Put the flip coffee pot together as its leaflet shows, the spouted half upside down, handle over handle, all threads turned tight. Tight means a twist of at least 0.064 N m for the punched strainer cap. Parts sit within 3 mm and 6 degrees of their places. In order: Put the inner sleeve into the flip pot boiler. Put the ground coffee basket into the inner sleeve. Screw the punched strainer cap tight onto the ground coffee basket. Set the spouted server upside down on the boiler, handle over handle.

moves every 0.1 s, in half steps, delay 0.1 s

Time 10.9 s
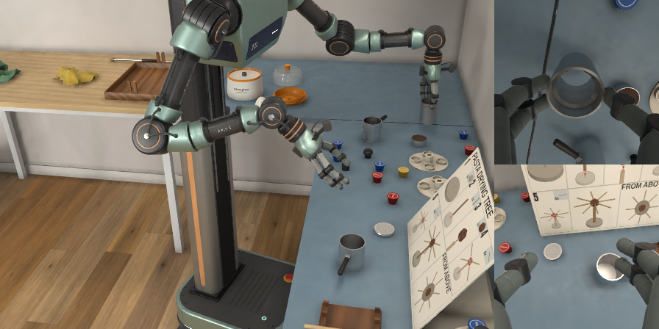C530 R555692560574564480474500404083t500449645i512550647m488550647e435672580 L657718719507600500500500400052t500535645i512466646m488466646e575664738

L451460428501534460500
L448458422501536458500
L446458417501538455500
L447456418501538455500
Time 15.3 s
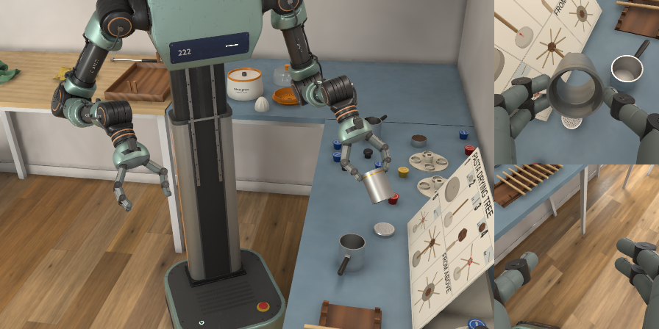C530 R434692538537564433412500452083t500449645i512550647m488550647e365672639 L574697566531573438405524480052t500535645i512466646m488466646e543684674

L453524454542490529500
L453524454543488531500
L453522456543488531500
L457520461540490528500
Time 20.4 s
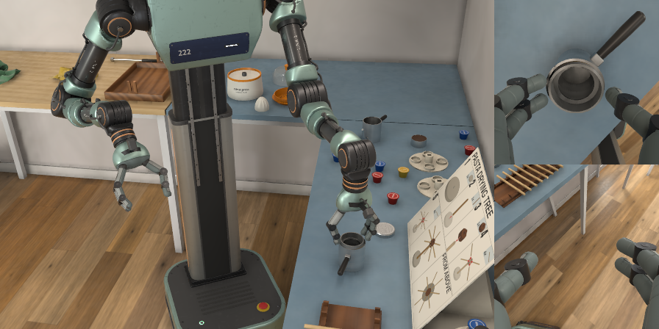C530 R434692538537564433412500452083t500449645i512550647m488550647e364672639 L559728539500600499404500473065t500541645i512459647m488460646e537666616

Lm500497500
L501480504497500500500
L503456506494500500500t500501500i500499500m500498500
L505452511483496497500t500506500i500494500m500494500
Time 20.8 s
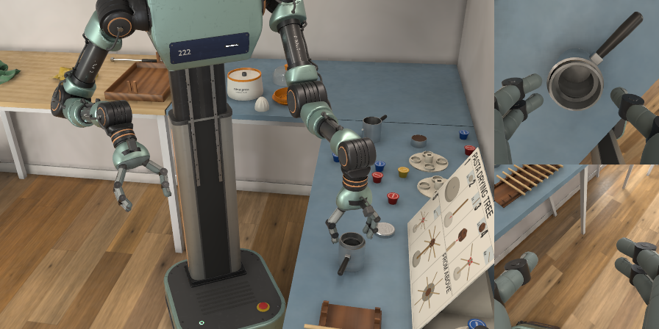C530 R434692538537564433412500452083t500449645i512550647m488550647e364672639 L559726539500600498404500473072t500545645i512456646m488456646e537666617

L509460519469492494500
L513472531459490492500
L519470543451490492500
L521470554446492490500
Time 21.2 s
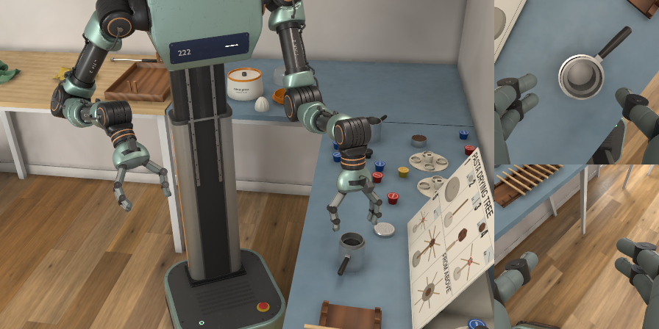C530 R433692538537564433412500452083t500449645i512550647m488550647e364672639 L562718543505597476405497468083t500551645i512451646m488451646e536675628

L527462569442494489500
L530452581444496487500
L534444591447504484500
L534444589455512482500
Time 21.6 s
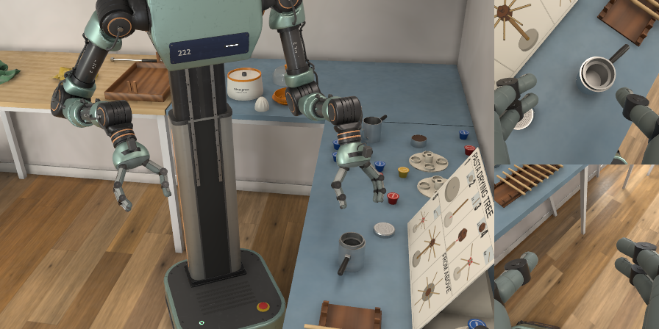C530 R434692538537564433412500452083t500449645i512550647m488550647e364672639 L567709556514580441406492467084t500551645i512450646m488450646e539685660

L529452577469518482500
L522460561482522484500
L513476534492516488500
L505490514
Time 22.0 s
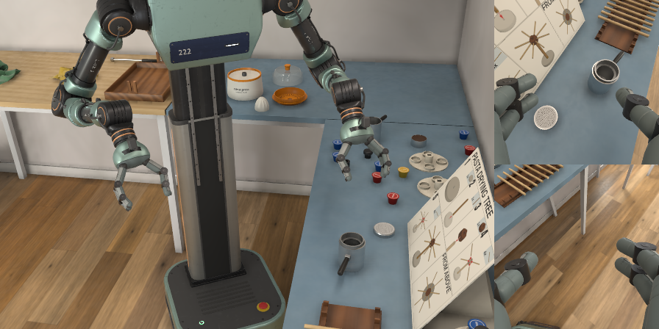C530 R434692539537564433412500452083t500449645i512550647m488550647e365672639 L573699571514565425402499481084t500551645i512450646m488450646e560675691

hold
hold
hold
hold
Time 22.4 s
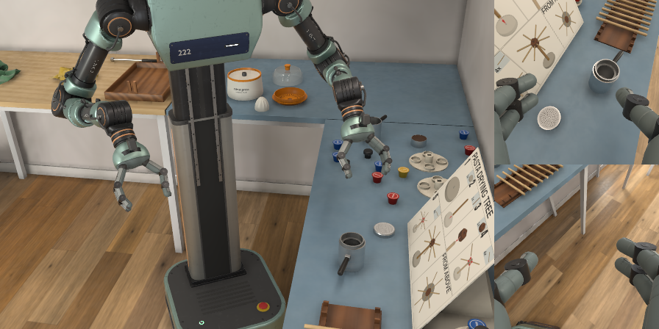C530 R434692538537564433412500452083t500449645i512550647m488550647e365672639 L573699571514564425402500482084t500551645i512450646m488450646e564671694

B500500502
B499501511
B498502525
B498502541
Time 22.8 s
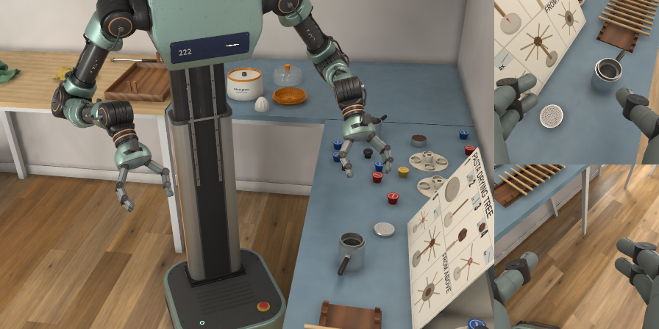C530 R436692538538564434413500450083t500449645i512550647m488550647e365672638 L575699573515564425402500480084t500551645i512450646m488450646e564671695

B497503554
B496503564
B495504573
B496504576
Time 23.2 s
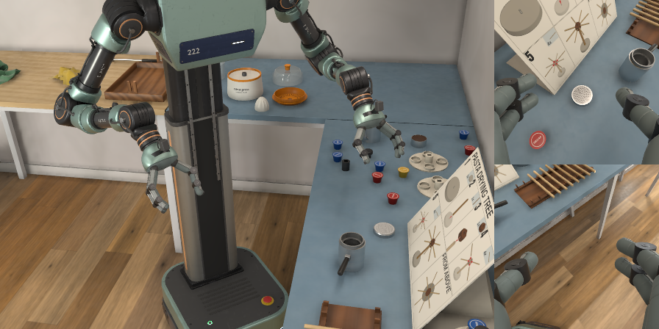C530 R458692537548564441422500437083t500449645i512550647m488550647e371672626 L589699594527564429407500464084t500551645i512450646m488450646e559671711

B496504576
B495504576
B495504570
B496503560
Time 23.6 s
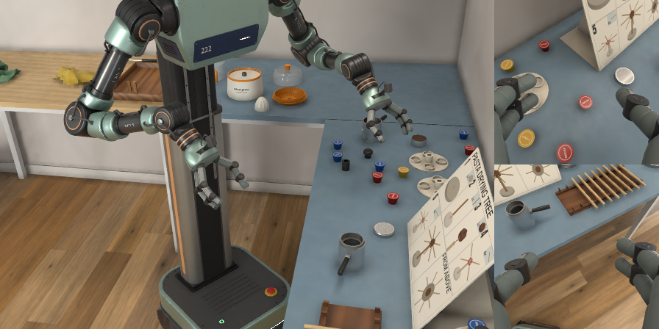C530 R487692542560564452438500422083t500449645i512550647m488550647e383672610 L603699625542564436416500445084t500551645i512450646m488450646e549671733

B498503549
B498502535
B499501519
hold
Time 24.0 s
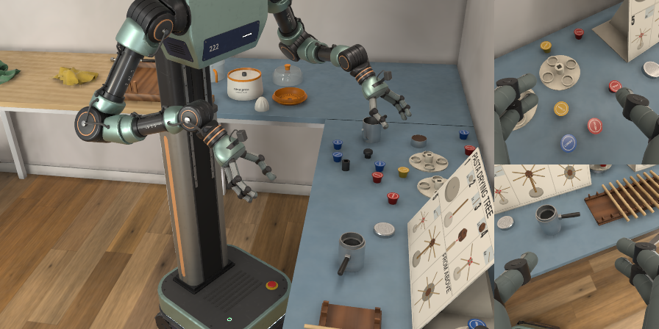C530 R503692548565564460448500415083t500449645i512550647m488550647e393673600 L608699646550564442424500435084t500551645i512450646m488450646e539671747

hold
hold
hold
hold
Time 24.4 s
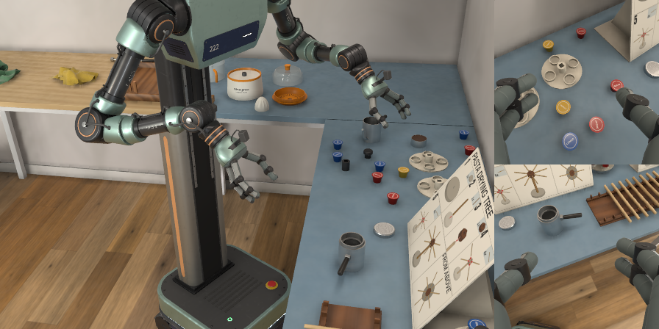C530 R504692547566564461448500414083t500449645i512550647m488550647e394672600 L608699646550564442424500435084t500551645i512450646m488450646e538671747

L516512523513502499500t500495500i500505500m500505500
L533526546525502501500i500503500m500503500
L549536566537500504500t500490500i500506500m500506500
L559542577539498507500t500500501i500501500m500501500
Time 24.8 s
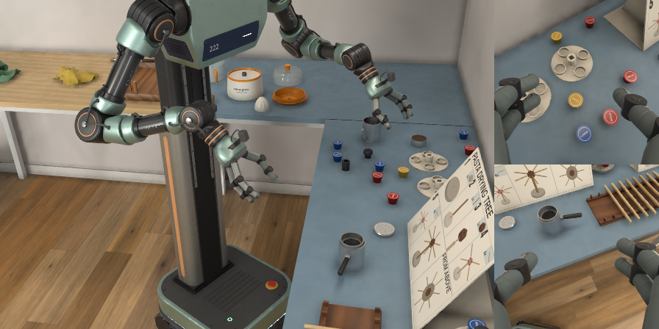C530 R504692547566564461448500414083t500449645i512550647m488550647e394672600 L612703652549571449424507436077t500547645i512453646m488453646e542669749

L562546582538494511500t500496500i500505500m500505500
L562546582535490516500t500502500i500501500m500501500
L560546584532486522500t500499499i500504500m500504500
L560546584528482523500t500502500i500499500m500499500
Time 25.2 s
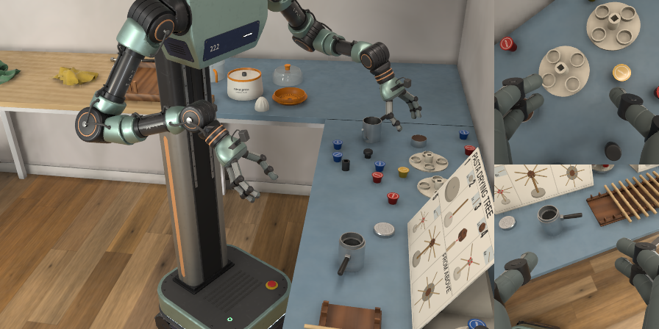C530 R504692548566564461448500414083t500449645i512550647m488550647e394672600 L625713669543586472425517435071t500544646i512457646m488457646e551664749

L560546584523476527500t500501500
L561546585522472532500
L555544575515472536500
L551544568512470539500
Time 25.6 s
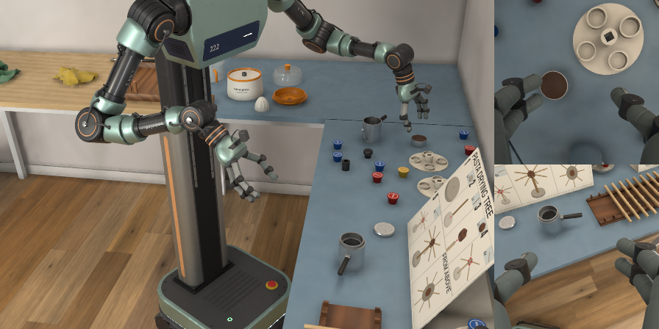C530 R504692548566564460448500414083t500449645i512550647m488550647e394672600 L637723686527596493434513426072t500545646i512456646m488456646e559663742

L538542546508476537500
L526542525506486536500
L511528509502496523500
L501510501
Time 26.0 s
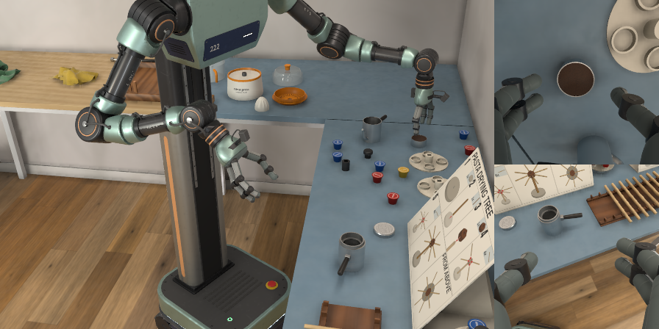C530 R504692548566564460448500414083t500449645i512550647m488550647e393672600 L645732694501600499443500418072t500545646i512456646m488456646e569663726

L496500504503500500500
hold
hold
L499516501t500498500i500503500m500503500
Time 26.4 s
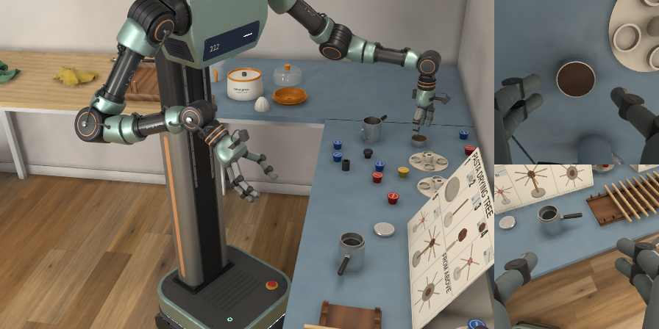C530 R504692548566564460448500414083t500449645i512550647m488550647e393672600 L644733695500600500443500418072t500545646i512456646m488456646e571663723

L497534503t500495500i500505500m500505500
L496542501
L497536503t500498500i500502500m500502500
L499528501t500494500i500505500m500505500
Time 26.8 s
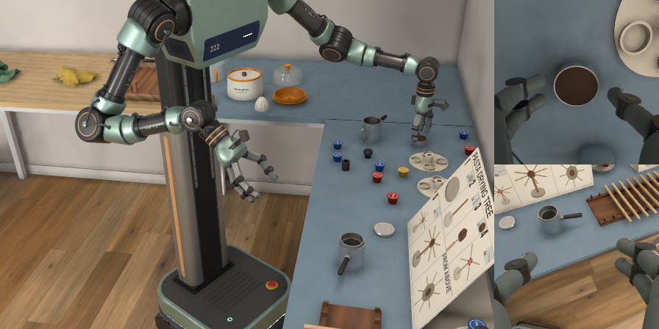C530 R504692547566564461448500414083t500449645i512550647m488550647e393672600 L644740695500600500443500418064t500541646i512460646m488460646e571663721

L497518500t500493500i500507500m500507500
L497508500t500499500i500501500m500501500
Lt500495499i500505500m500505500
Lt500497500m500503500
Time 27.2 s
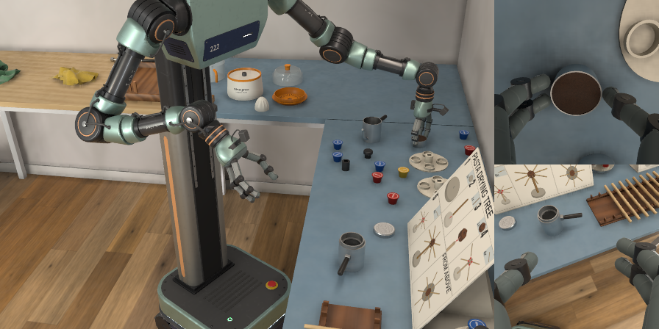C530 R504692548566564460448500414083t500449645i512550647m488550647e393672600 L644743695500600500443500418056t500537646i512464647m488464646e571664718

Lt500495500i500505500m500505500
Lt500495500i500505500m500505500
Lt500499500i500501500m500501500
Lt500495499i500503499m500503499
Lt500491498i500506499m500506499
L497494500t500489497i500508498m500508498
L497470500m500508499
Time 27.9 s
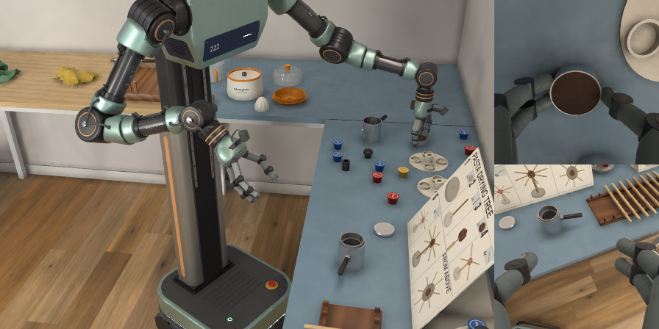C530 R504692548566564460448500414083t500449645i512550647m488550647e393672600 L644743695500600500443500418048t500533645i512468646m488468646e571664718

L494444497499500499500t500489498i500509499m500509499
L481428480497504497500
L460430458499508496500
L439442436499510496500i500509498
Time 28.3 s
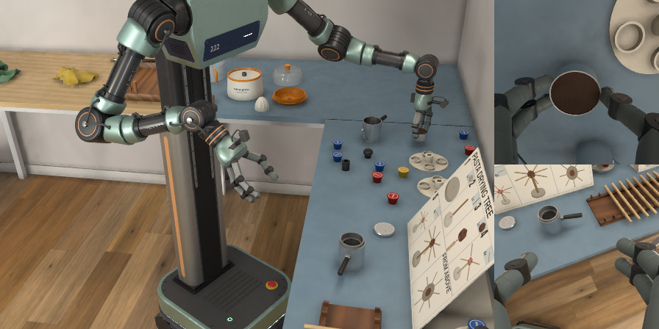C530 R504692548566564460448500414083t500449645i512550647m488550647e393672600 L643735693501600499442500418046t500532645i512468647m488468647e569664724

L428454425497512494500
L423462416496514493500
L423464416496514493500
L423464416497514494500
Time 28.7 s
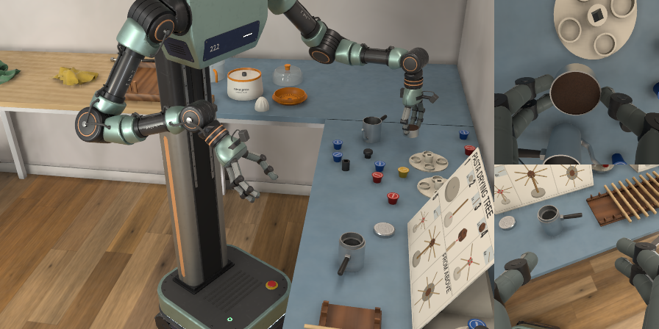C530 R504692548566564460448500414083t500449645i512550647m488550647e393672600 L630725679506600498436502424046t500532645i512469646m488469647e562668727

L427464420497514494500
L438470432497512494500
L450476448499508496500
L471486472499504499500
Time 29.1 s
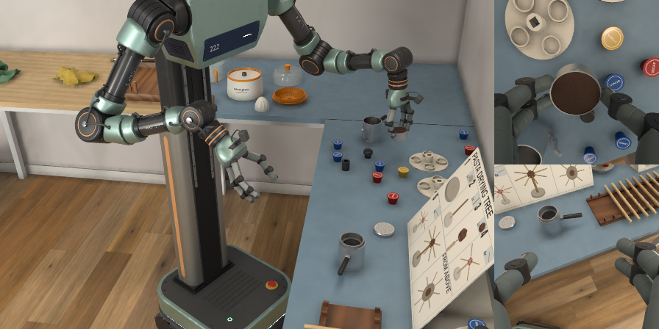C530 R504692547566564460448500414083t500449645i512550647m488550647e393672600 L615718663510599495429504430046t500532645i512469646m488469647e554676720

hold
hold
hold
hold
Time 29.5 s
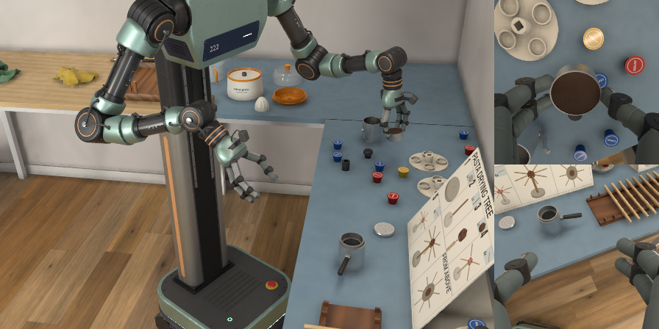C530 R504692547566564461448500414083t500449645i512550647m488550647e393672600 L612716659511599494428504431046t500532645i512469646m488469647e551678717

hold
B501498500
B503491500
B505481500
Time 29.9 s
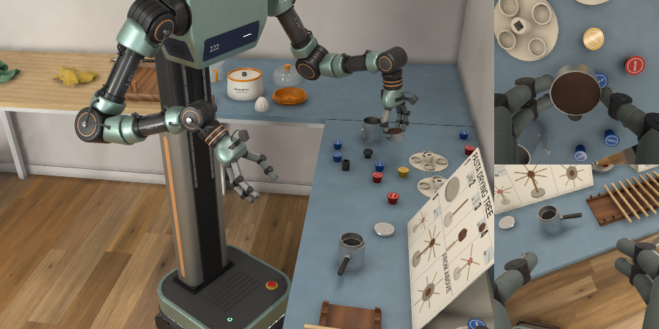C530 R504692547566564460448500414083t500449645i512550647m488550647e393672599 L612716659511599494428504431046t500532645i512469646m488469647e551678717

B508470500
B511461500
B514452501
L496496493501500499500 B515446501
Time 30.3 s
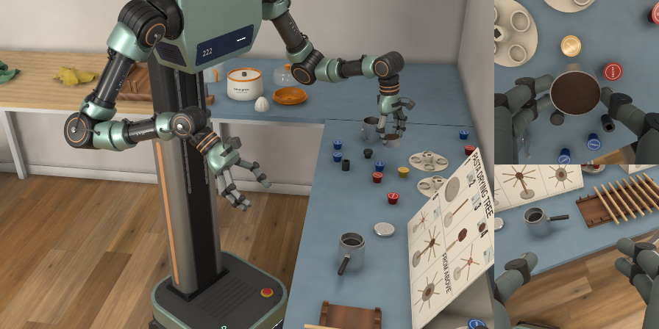C530 R498692536566564460448500414083t500449645i512550647m488550647e388672589 L606716647511599494428504431046t500532645i512469646m488469647e546678707

B517439500
L499498501 B519435500
B520432500
B520430501
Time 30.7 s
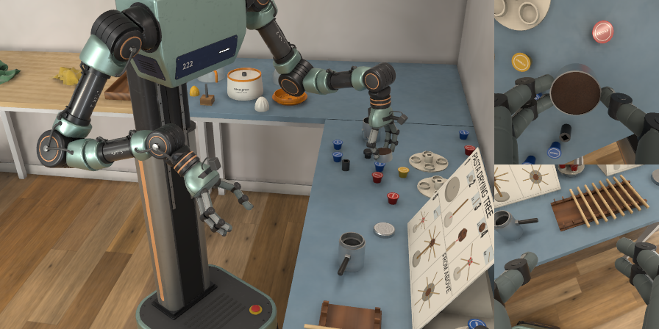C530 R486692512566564460449500414083t500449645i512550647m488550647e377672567 L594716624511599495428504431046t500532645i512469646m488469647e535678684

B519431501
B519432501
B518436500
B516442500
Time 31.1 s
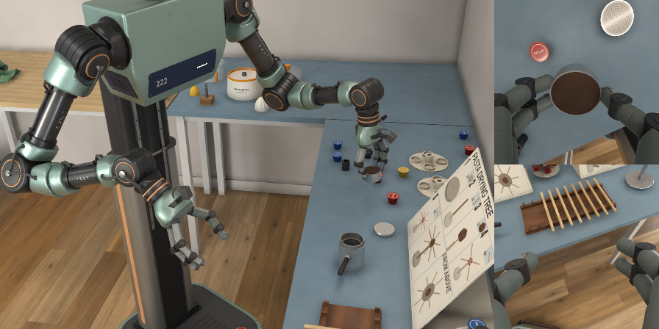C530 R473692485566564461449500414083t500449645i512550647m488550647e364672540 L581716597511599495428504431046t500532645i512469646m488469647e522678658

B514448500
B513455500
B511463500
B508472500
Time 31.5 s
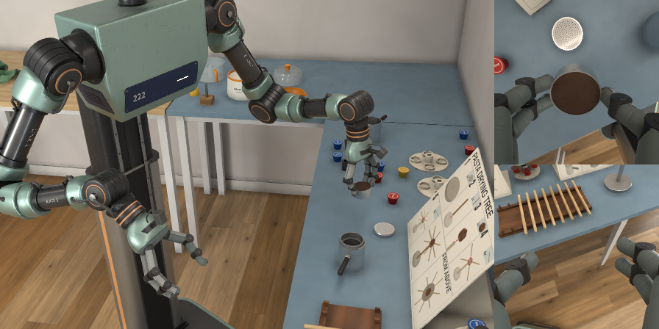C530 R463692466566564461449500414083t500449645i512550647m488550647e354672520 L571716578511599495428505431046t500532645i512469646m488469647e511678638

B505482500
hold
hold
hold
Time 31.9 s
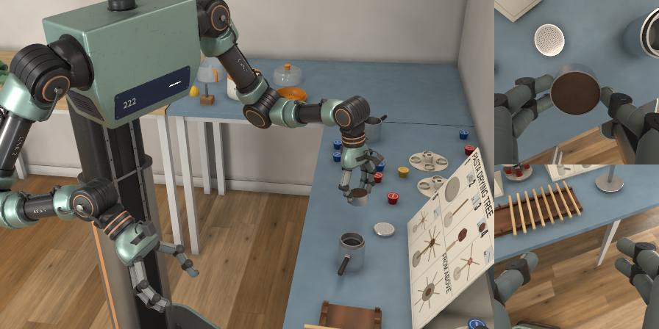C530 R460692459566564461449500414083t500449645i512550647m488550647e350672512 L568716571511599495428505431046t500532645i512469646m488469647e508678630

L489500483499498501500 B500499500
L473500454499496501500
L458502430499494501500
L451504422497492503500
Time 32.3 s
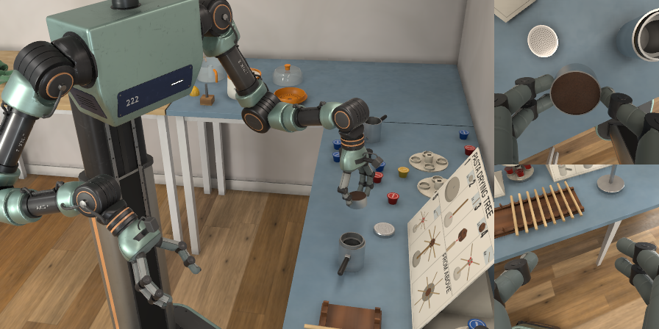C530 R461692461566564461449500414083t500449645i512550647m488550647e350672512 L565717567510599494429503429046t500532645i512469646m488469647e505679625

L452504424496492501500
L457504431496494501500
L462502442496494501500
L471502455
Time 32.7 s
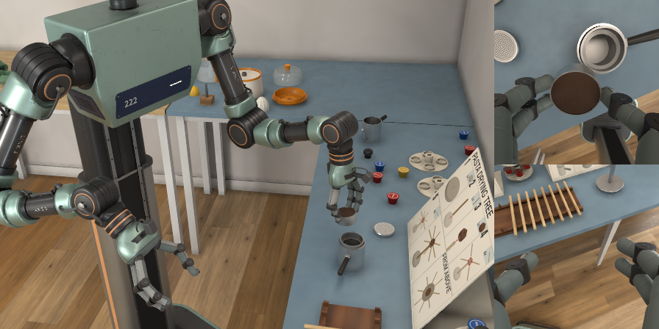C530 R460692460566564461449500414083t500449645i512550647m488550647e350672512 L556718551509599492433501426046t500532645i512469646m488469647e496683609

L484500474
hold
L499498501
hold
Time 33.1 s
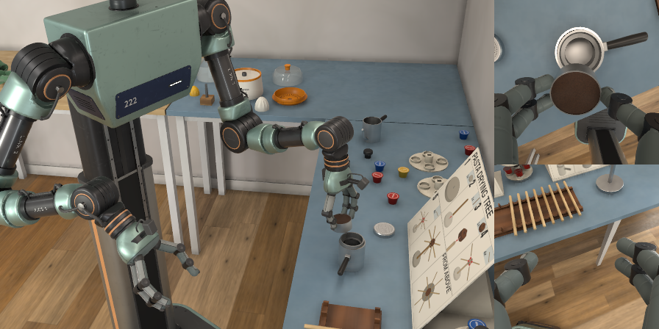C530 R460692460566564461449500414083t500449645i512550647m488550647e350672512 L553718546509599492434500425046t500532645i512469646m488469647e491683602

L501498501
L512502489500498500500
L522506477
L529508470
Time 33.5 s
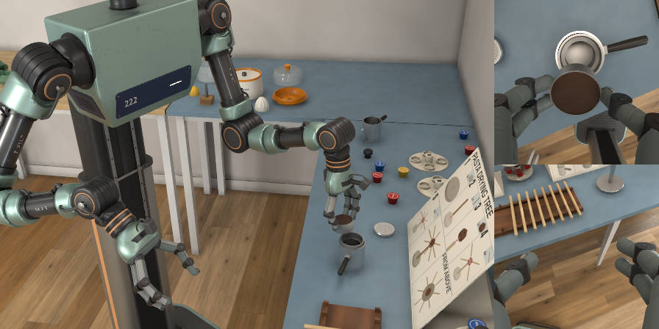C530 R460692460566564461449500414083t500449645i512550647m488550647e350672512 L554719544509599492434500425046t500532645i512469646m488469647e492683602

L528508471
L519508482
L507510493
L499510501499500501500
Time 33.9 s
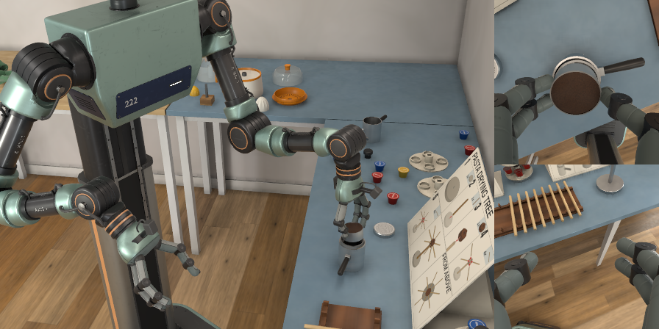C530 R460692460566564461449500414083t500449645i512550647m488550647e350672512 L559721539509599492434500425046t500532645i512469646m488469647e497680597

L494508506500500503500
L497506506506500506500
L501504501508500509500
L504504496510500510500
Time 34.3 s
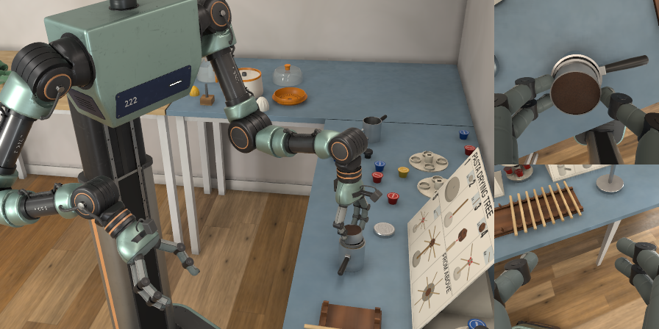C530 R460692460566564461449500414083t500449645i512550647m488550647e350672512 L559723540506600494434500425046t500532645i512469646m488469647e497680596

L504506496510500510500
L501510499507500507500
L499512501
L499508501
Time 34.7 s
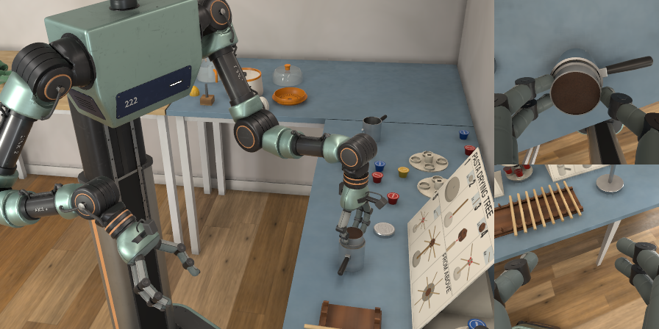C530 R460692460566564461449500414083t500449645i512550647m488550647e350672512 L560725539500600500434500425046t500532645i512469646m488469647e501677592

hold
hold
L500498503
hold
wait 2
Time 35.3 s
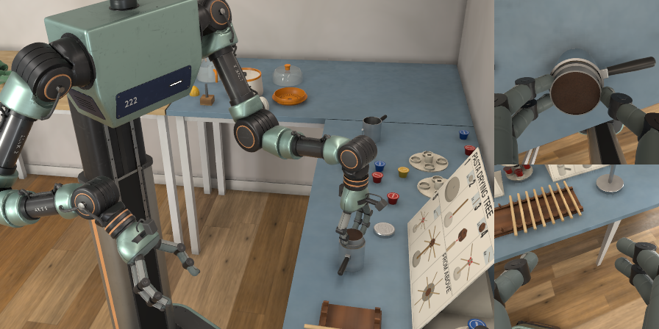C530 R460692460566564461449500414083t500449645i512550647m488550647e350672512 L560726539500600500434500425046t500532645i512469646m488469647e501677592

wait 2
L500498503t500495499i500504499m500504499
L500496503t500501500i500501500m500501500
Lt500502500i500499500m500498500
Lt500502500i500497500m500497500
Lt500503500i500496500m500496500
Lt500507500i500492500m500492500
